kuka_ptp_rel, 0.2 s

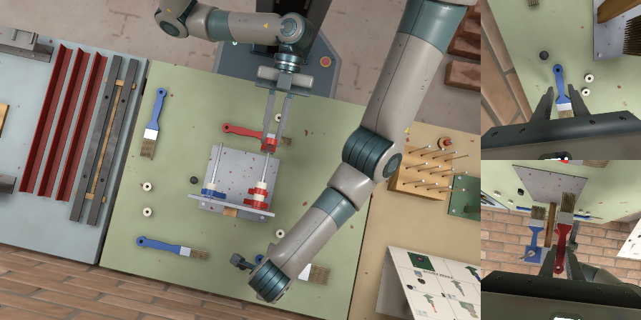R joints 8 11 -78 128 -62 -92 -119, 431 17 202, 96 0 -26, 0 100 0, 22. L joints 54 1 -44 48 28 -96 -62, 735 107 53, 0 14 -99, -100 3 0, 37. Torso joints 845. Base. Camera 594 -15 1166, -10 -3 -99, -22 98 -1

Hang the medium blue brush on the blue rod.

R: PTP_REL {A1 0.64, A2 0.07, A3 0.79, A4 -0.45, A5 1.07, A6 0.48, A7 0.17}
R: GRIP(0.0)
L: PTP_REL {A1 -0.17, A2 -0.73, A3 -0.22, A4 -2.86, A5 -0.34, A6 2.46, A7 -0.61}
